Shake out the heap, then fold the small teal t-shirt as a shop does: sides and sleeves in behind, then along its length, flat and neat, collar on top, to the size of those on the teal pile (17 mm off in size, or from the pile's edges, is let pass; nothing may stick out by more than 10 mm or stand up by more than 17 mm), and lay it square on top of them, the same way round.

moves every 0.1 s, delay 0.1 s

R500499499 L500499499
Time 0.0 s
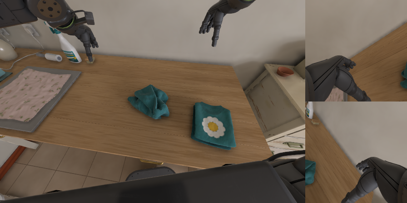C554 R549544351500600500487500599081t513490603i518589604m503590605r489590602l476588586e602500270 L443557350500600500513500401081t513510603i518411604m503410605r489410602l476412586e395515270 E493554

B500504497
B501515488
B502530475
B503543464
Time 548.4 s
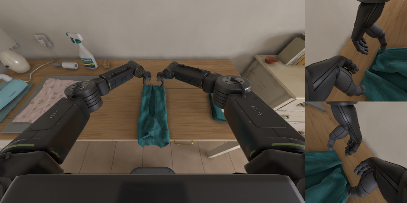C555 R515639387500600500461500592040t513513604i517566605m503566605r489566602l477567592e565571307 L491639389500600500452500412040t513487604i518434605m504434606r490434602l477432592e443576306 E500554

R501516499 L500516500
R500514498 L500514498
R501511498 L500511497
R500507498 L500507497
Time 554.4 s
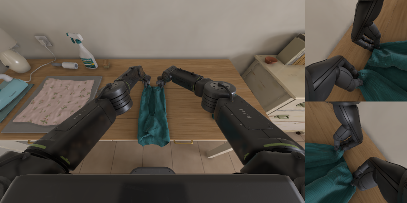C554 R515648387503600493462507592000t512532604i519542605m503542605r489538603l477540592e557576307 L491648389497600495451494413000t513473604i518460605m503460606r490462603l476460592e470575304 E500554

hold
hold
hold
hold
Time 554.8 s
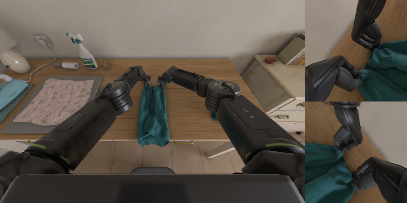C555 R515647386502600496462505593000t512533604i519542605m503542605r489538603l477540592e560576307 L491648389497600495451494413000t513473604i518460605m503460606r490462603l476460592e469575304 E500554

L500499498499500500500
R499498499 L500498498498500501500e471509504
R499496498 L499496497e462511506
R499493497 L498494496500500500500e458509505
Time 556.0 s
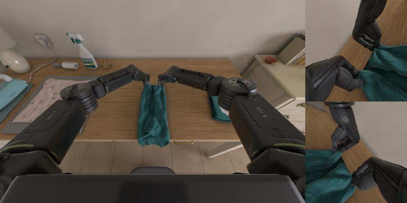C555 R515640384499600504462495593000t512533604i519542605m503542606r489538603l477540592e570572306 L491641386501600504451504413000t513472604i518460605m503460606r490462603l476460592e438578305 E500554

hold
hold
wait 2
R500495497501500500500 L500495497501501500500
R500490495502500500500 L499490495502501500500
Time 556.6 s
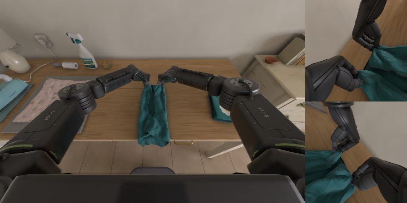C555 R515639384498600505462495593000t512533604i519542605m503542606r489538603l477540592e571572305 L491640386502600504451504413000t513472604i518460605m503460606r490462603l476460592e436578305 E500554

R500485493504500499500 L499485492503500500500
R499482491504500499500 L498481490504500500500
R500480489505500498500 L498479488505500500500
R499478488505500499500e513489499 L498477488506500501500
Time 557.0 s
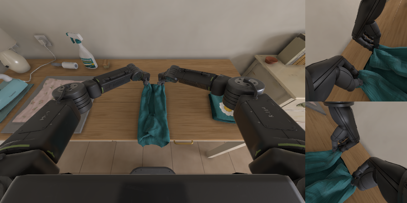C555 R515636382499600508462492592000t512533604i519542605m503542606r489538603l477540592e575570305 L491637384502600507451507413000t513472604i518460605m503460606r490462603l476460592e432576304 E500554

R500477486506500499500 L499476486506500500500e479490497
R500476484507499499500 L499475484507500500500
R500475482508499499500 L499474481507500499500
R500475480508499499500 L499473479508499499500
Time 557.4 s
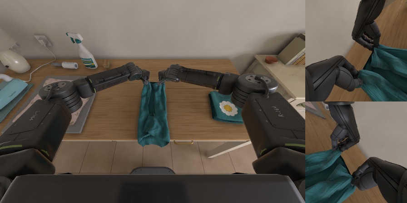C555 R515628378500599515462486592000t512533604i519542605m503542606r489538603l477540592e580567304 L490629380501599514451513414000t513472604i518460605m503460606r490462603l476460592e424573303 E500554

R499474478508499500500 L498473477509499499500
R499475476509499500500 L498475476509499500500
R500476475509499500500 L498476475509499500500
R500478474509500500500 L498478474509500500500
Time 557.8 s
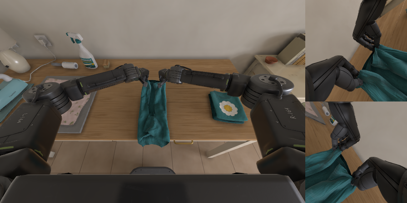C555 R515620372501597525461478589000t512533604i519542605m503542606r489538603l477540592e587565301 L490620374502597524452522415000t513472604i518460605m503460606r490462603l476460592e416573300 E500554

R499481475509499500500 L499480473509500499500
R499484475509499500500e512499493 L499483473509499499500
R499487476509499499500 L498486475509499499500
R499489477508499499500 L498488476509499500500
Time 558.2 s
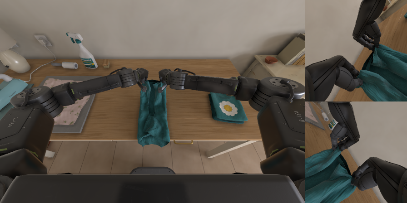C555 R515614365501594534460469587000t512533604i519542605m503542606r489538603l477540592e592565299 L489614367502594533452530417000t513472604i518459605m503460606r490462603l476460592e410574297 E500554

R500491479508499499500 L499491478508499500500
R499493481507499500500 L499493479507499500500
R499494483506499500500 L500495481506499500500e494503495
R500495485505499500500 L500495484506499500500
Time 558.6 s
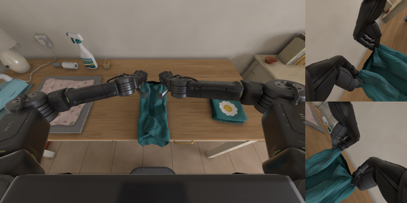C555 R515610358501590544459461582000t511533604i519542605m503542606r489538603l477540592e596566297 L489610359502590543454539420000t513472604i518459605m503460606r490462603l476460592e406576293 E500554

R500497489 L500497489
R500498494502500500500
hold
hold
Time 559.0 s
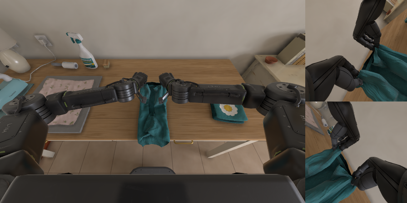C555 R515608354501588548458457580000t511533604i519542605m503542606r489538603l477540592e597567295 L489608355502588548455543422000t513472604i518459605m503460606r490462603l476460592e405576292 E500554

hold
L500499499
R500500499
L500500500
L500500500
R500500500
hold
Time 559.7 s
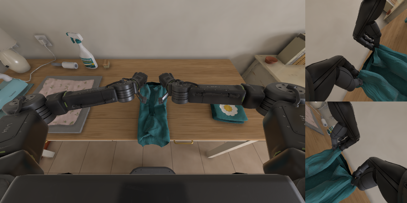C555 R515608354501588548459457580000t511533604i519542605m503542606r489538603l477540592e597567295 L489608355502588548455543422000t513472604i518459605m503460606r490462603l476460592e405576292 E500554

hold
hold
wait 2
B498500500
B488500500
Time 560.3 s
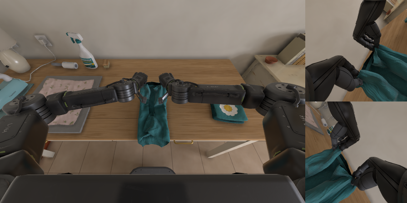C555 R515609355501588548459457580000t511533604i519542605m503542606r489538603l477540592e597567295 L489608355502588548455543422000t513472604i518459605m503460606r490462603l476460592e405576292 E500554

B473500500
B457500500
B447500500
B444500500
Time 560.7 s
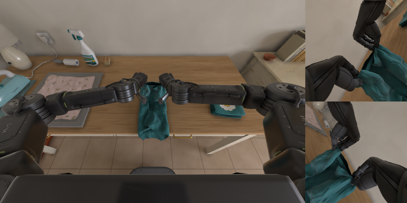C555 R515609353501588548459457580000t511533604i519542605m503542606r489538603l477540592e597567296 L489609354502588547455543422000t513472604i518459605m503460606r490462603l476460592e405576293 E500554

B449500501
B459500501
B475500500
hold
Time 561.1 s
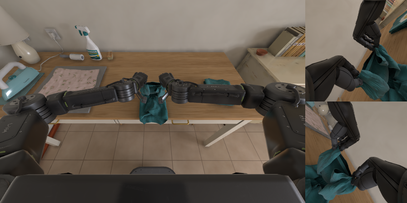C554 R515608356501588548459456580000t511533604i519542605m503542606r489538603l477540592e597568299 L489608356502588548455544422000t513472604i518459605m503460606r490462603l476460592e405577296 E500554

hold
hold
hold
hold
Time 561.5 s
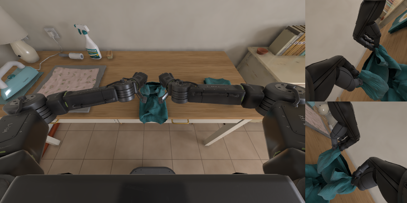C555 R515609355501588547459457580000t511533604i519542605m503542606r489538603l477540592e596567294 L489609355502588547455543422000t513472604i518459605m503460606r490462603l476460592e405576291 E500554

hold
R501499498
hold
hold
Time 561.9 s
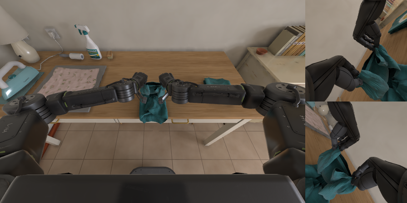C554 R515608355501588548459457580000t511533604i519542605m503542606r489538603l477540592e597567296 L489608355502588548455543422000t513472604i518459605m503460606r490462603l476460592e405577293 E500554

hold
hold
R500501494502500500500 L500501494502500500500
R500504491503499500500 L500504490503499500500
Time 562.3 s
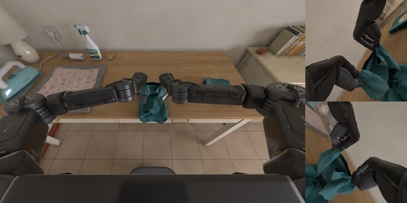C555 R515609354501588548459457580000t511533604i519542605m503542606r489538603l477540592e597567295 L489608355502588548455543422000t513472604i518459605m503460606r490462603l476460592e405577292 E500554

R500507486505499500500 L500507485505499500500
R499508483506499500500 L500508482506499500500
R499510480507499500500 L500510479507499500500
R499512479508498500500 L500512478508498500500
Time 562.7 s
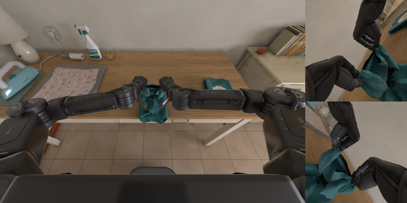C555 R514611350500585553458452577000t511533604i519542605m503542606r489538603l477540592e598570294 L489611351501585553455548424000t513472604i518459605m503460606r490462603l476460592e404580290 E500554

R500514479509498499500 L500515477509498500500
R500516478509498499500 L500517477509498501500
R500518479510499500500e500518492 L500518478510499500500e500518488
R499519479510499500500 L499519479510499500500
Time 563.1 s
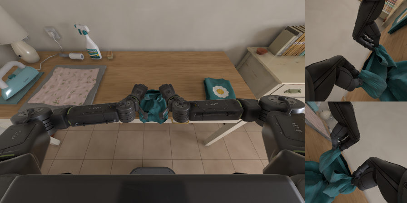C555 R514615345500580560456446572000t511534604i519542605m503542606r489538603l477540592e599576291 L489615345500580560457554428000t513472604i518459605m503460606r490462603l476460592e404586286 E500554

R499521480510499500500 L499521480510499500500
R499521481510499500500e498525487 L500522480510499500500
R499521483509499500500e499529482 L500521482510499500500e503522482
R500521484509499500500e499531478 L501521483509500500500e504524479
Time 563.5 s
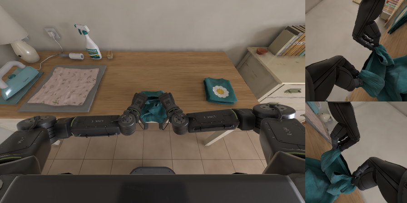C555 R514622338499572570455437564000t511534604i519542605m503543606r489538603l477540592e598583288 L488622338499572570458563435000t513471604i518459605m503459606r490462603l476460592e404592282 E500554

R500520486508499500500e499529477 L500520485508500501500e504522479
R500519488508500500500e499527478 L500519487507499500500e504521480
R500517490507500500500e498522481 L500516489506499500500e504518482
R500514492505500501500e498517484 L500514491505499500500e504515484
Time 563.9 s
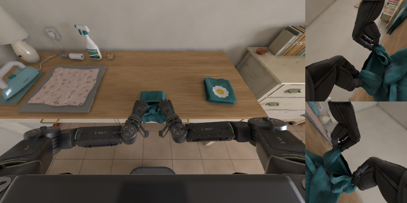C554 R514629334499565576455432558000t511534604i519542605m503543606r489538603l477540592e598593281 L488629334499565576458568440000t512471604i518459605m503459607r490462603l476460592e405600275 E500554

R501509494e499510490 L500509494e503510489
R501504497502500500500
L500501498501500500500
L500500499
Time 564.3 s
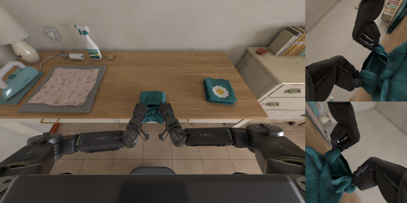C554 R514632333498562578455430555000t511534604i519542605m503543606r489538603l477540592e597597277 L488632332498563578458570443000t512471604i518459605m503459607r490462603l476460592e406604271 E500554

hold
hold
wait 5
R500501497 L500500498
R499502495501500500500e500506493 L499502496501500500500
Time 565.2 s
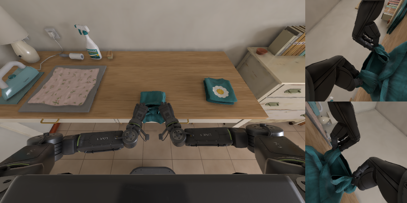C554 R514632333498562578455429555000t511534604i519542605m503543606r489538603l477540592e597597276 L488632332498562578458571443000t512471604i518459605m503459607r490462603l476460592e406604271 E500554

R499504493502499501500e500509490 L499503494502500500500
R499504492503499501500e500511488 L499505492503500500500
R500505492503500500500e499509490 L499506491504500500500
R500507491503500500500 L500507491504500500500e501507490
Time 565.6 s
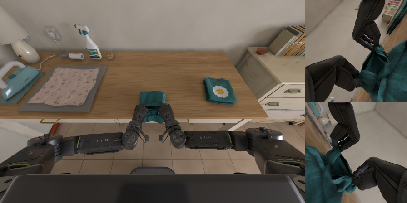C554 R514633331498560580455428553000t511534604i519542605m503543606r489538603l477540592e597599274 L488633330498560580458572445000t512471604i518459605m503459607r490462603l476460592e406604270 E500554

R500507492504500500500 L500508492504500500500e502508488
R500508492504500500500e498509490 L500508492e502509487
R500508492504500500500e498510488 L500508492503500500500m502513492e502508489
R500508493503500500500e498510487 L500508493503500500500
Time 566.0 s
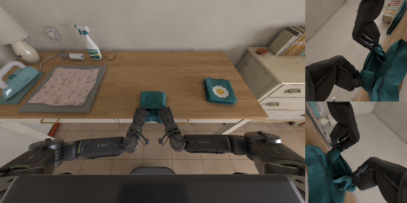C554 R514635329498557582455426550000t511534604i519542606m503543606r489538603l477540592e597602271 L488636328498557582458574447000t512471604i518459605m503459607r490462603l476460592e407607266 E500554

R501507494503500500500 L500506494503500500500
R501505495 L500506496503500500500
R501503497 L500504497
hold
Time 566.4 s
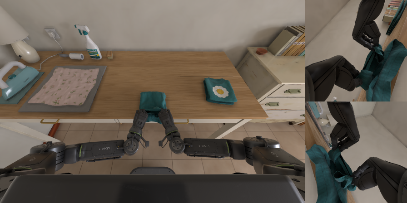C554 R514638327498555584455425548000t511534604i519542606m503543606r489538603l477540592e596605268 L488638326498554584458576450000t512471604i518459605m503459607r490462603l476460592e408609264 E500554

hold
R500500499
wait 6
R500501499501500500500 L500501499
R500503498502500500500 L500503498501500501500
R500505497 L499505497
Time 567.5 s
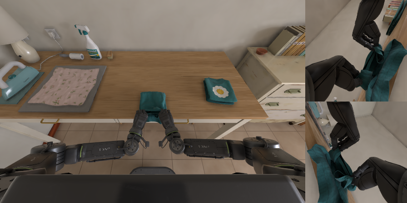C554 R514638327498554584455424548000t511534604i519542606m503543606r489538603l477540592e596605267 L488638326498554584458576450000t512471604i518459605m503459607r490462603l476460592e408609264 E500554

R500506496503500500500e498506493 L499506497502501501500e501504493
R501507495503500500500e497508490 L499507496502501500500e501506490
R501507495503500500500e497509488 L500507495503501500500e502507489
R501507494503500500500 L499506494503500500500
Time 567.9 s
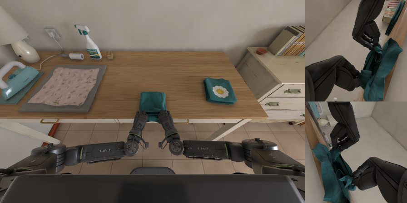C554 R514640326498552585455423546000t511534604i519542606m503543606r489538603l477540592e595607266 L488640326498553585457576452000t513471604i518459605m503459607r490462603l476460592e408610262 E500554

R501506494503501500500 L500506493503500500500
R500505493 L500504494
R500503494e498505493 L500503494502500500500
R500502495501500500500 L499502496
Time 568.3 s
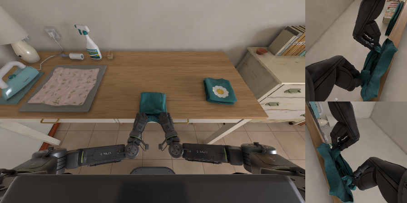C554 R515642324498549587456422544000t511534604i519542606m503543606r489538603l477540592e595609263 L488642324498550587457578454000t513471604i518459605m503459607r490462603l476460592e409612260 E500554

hold
hold
hold
hold
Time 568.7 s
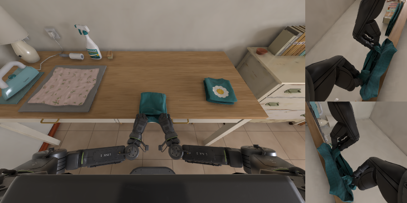C554 R514643323498549587456421543000t511534604i519542606m503543606r489538603l477540592e594610261 L488643323498549587457578455000t513471604i518459605m503459607r490462603l476460592e409612259 E500554

L500499499
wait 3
L500500498
R500500499500499500500 L500500497500499500500
R500500498 L500501496
R501501497500498500500 L501501495500498500500e503505492
R501501497500498500500 L501501495500498500500e504506488
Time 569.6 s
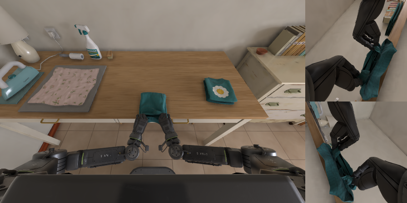C554 R514643323498549587455421543000t511534604i519542606m503543606r489538603l477540592e595610261 L488643323498549587457578455000t513471604i518459605m503459607r490462603l476460592e409612259 E500554

R501501497500497500500 L500501494500497500500e505507487
R500501497 L500500495e504505490
R500501498500498500500 L500501495500498499500e503504494
R500500498
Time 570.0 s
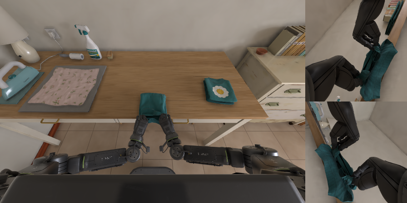C554 R515644323495549587454421542000t511534604i519542606m503543606r489538603l477540592e595609261 L488644321495549587458578454000t513471604i518459605m503459607r490462603l476460592e410614255 E500554

L500500498500499500500
hold
hold
hold
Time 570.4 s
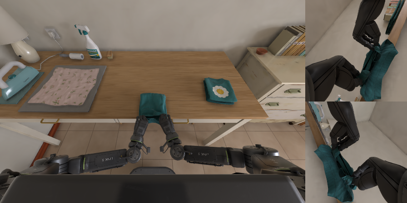C554 R515644322495549587454421541000t511534604i519542606m503543606r489538603l477540592e596609261 L488644321495549587459578453000t513471604i518459605m503459607r490462603l476460592e411615255 E500554

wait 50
Rt506533481 Lt505465481
R500499500t506529484i497482491m501491494r500502500l500502500 L500499499t504468485i497518491m502510494r499498500l500498500
R499498500t503512494i498496497m501501497r500506499l499509501 L501498500t502484494i499502498m501498498r499493500l498490501
R499497501t502493500i499510500m500511500r500514500l499518501 L501497500t500502500i500490500m500488499r499487500l499482501
Rt502487501i500513500m501512500r500516500l500515500 L501497501t500508501i499487500m501487500r500487500l501485500
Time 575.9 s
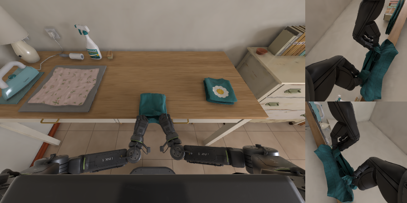C554 R514643323495549587454421541000t510535603i518545606m502545605r489542602l476545593e596609261 L488643321494549587459578453000t513469604i518456606m502457606r489457602l475454593e411615255 E500554

R499497500t503484502i500513499m501512500r500511500l501509499 L501497500t500512501i499487499m501487499l501491499
R498497500t501491501i500507499m501506499r500506500l501504499 L501497501t500508501i500492500m501493500r501493500l501497499
R498497500t500497500i500502500m501502500 Lt500503500i500498500m501497500
R498497500 L501497501
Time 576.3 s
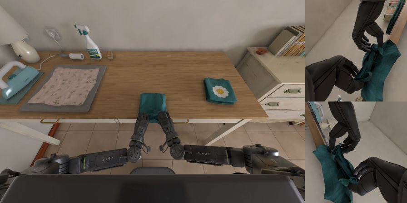C554 R514643323495549587454421541024t513521604i518558605m503557605r489556602l477558592e596609262 L489642321494549587459578453023t513479605i518442605m503443605r489445602l476442592e411615255 E500554

R499498500 Lt500499500m500501500
Ri500499500
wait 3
R500500496 L500500496
R500501493 L500501493e500502492
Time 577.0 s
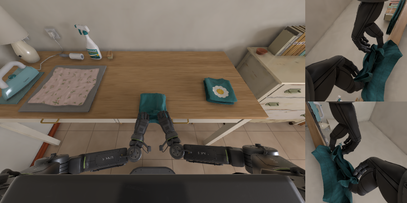C554 R514642323495549587454421541023t513521604i518557605m504557605r489557602l477559592e595609262 L489642322494549587459578453022t513478605i517443605m503444605r490443602l477442592e411615255 E500554

R500501488 L500502489e500504487
R500501486 L500502487e500504485
R500501483 L500501486e499503487
R501501482 L499501485
